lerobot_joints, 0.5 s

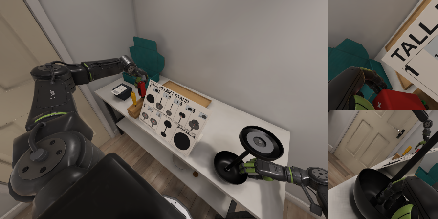R joints 38 33 -41 62 107 -84 -96, 454 -166 55, -8 36 -93, -19 91 37, 35, tips 15 22 125, 24 72 125, 6 72 125, -10 40 66, -21 39 60. L joints 94 76 -106 78 71 -43 8, 529 583 213, -1 30 -95, -100 -1 0, 62, tips 15 -8 125, 24 -85 125, 6 -85 126, -10 -41 66, -21 -39 59. Torso joints 463. Base. Head 37 46. Camera 88 50 673, 55 41 -73, 60 -80 0
{"right_j1.pos": 37.8, "right_j2.pos": 33.3, "right_j3.pos": -41.1, "right_j4.pos": 62.3, "right_j5.pos": 106.8, "right_j6.pos": -84.2, "right_j7.pos": -96.2, "right_grip.pos": 36, "right_thumb_x.pos": 15.0, "right_thumb_y.pos": 22.2, "right_thumb_z.pos": 124.7, "right_index_x.pos": 24.0, "right_index_y.pos": 71.8, "right_index_z.pos": 125.4, "right_middle_x.pos": 6.4, "right_middle_y.pos": 72.2, "right_middle_z.pos": 125.0, "right_ring_x.pos": -10.0, "right_ring_y.pos": 40.3, "right_ring_z.pos": 66.2, "right_little_x.pos": -21.1, "right_little_y.pos": 39.3, "right_little_z.pos": 59.5, "left_j1.pos": 94.4, "left_j2.pos": 75.9, "left_j3.pos": -106.4, "left_j4.pos": 77.8, "left_j5.pos": 70.7, "left_j6.pos": -42.9, "left_j7.pos": 8.0, "left_grip.pos": 64, "left_thumb_x.pos": 15.2, "left_thumb_y.pos": -8.4, "left_thumb_z.pos": 124.6, "left_index_x.pos": 24.2, "left_index_y.pos": -85.5, "left_index_z.pos": 125.0, "left_middle_x.pos": 6.0, "left_middle_y.pos": -85.1, "left_middle_z.pos": 125.5, "left_ring_x.pos": -9.7, "left_ring_y.pos": -40.6, "left_ring_z.pos": 65.7, "left_little_x.pos": -21.1, "left_little_y.pos": -38.8, "left_little_z.pos": 59.3, "t1.pos": 463.4, "forward.pos": 0.0, "left.pos": 0.0, "turn_left.pos": 0.0, "pan.pos": 36.9, "tilt.pos": 46.4}

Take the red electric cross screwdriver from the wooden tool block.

{"right_j1.pos": 37.5, "right_j2.pos": 33.0, "right_j3.pos": -41.2, "right_j4.pos": 62.0, "right_j5.pos": 106.6, "right_j6.pos": -83.9, "right_j7.pos": -96.7, "right_grip.pos": 36, "right_thumb_x.pos": 15.1, "right_thumb_y.pos": 22.0, "right_thumb_z.pos": 124.7, "right_index_x.pos": 23.9, "right_index_y.pos": 71.9, "right_index_z.pos": 125.4, "right_middle_x.pos": 6.4, "right_middle_y.pos": 72.3, "right_middle_z.pos": 125.0, "right_ring_x.pos": -10.1, "right_ring_y.pos": 40.1, "right_ring_z.pos": 65.5, "right_little_x.pos": -21.4, "right_little_y.pos": 39.3, "right_little_z.pos": 58.8, "left_j1.pos": 93.7, "left_j2.pos": 75.0, "left_j3.pos": -109.9, "left_j4.pos": 77.0, "left_j5.pos": 70.2, "left_j6.pos": -39.0, "left_j7.pos": 10.1, "left_grip.pos": 64, "left_thumb_x.pos": 15.2, "left_thumb_y.pos": -8.5, "left_thumb_z.pos": 124.7, "left_index_x.pos": 24.1, "left_index_y.pos": -85.7, "left_index_z.pos": 125.0, "left_middle_x.pos": 5.8, "left_middle_y.pos": -84.8, "left_middle_z.pos": 125.5, "left_ring_x.pos": -9.8, "left_ring_y.pos": -40.0, "left_ring_z.pos": 65.3, "left_little_x.pos": -21.6, "left_little_y.pos": -38.8, "left_little_z.pos": 59.4, "t1.pos": 463.0, "forward.pos": 0.0, "left.pos": -0.1, "turn_left.pos": 0.0, "pan.pos": 36.9, "tilt.pos": 46.4}
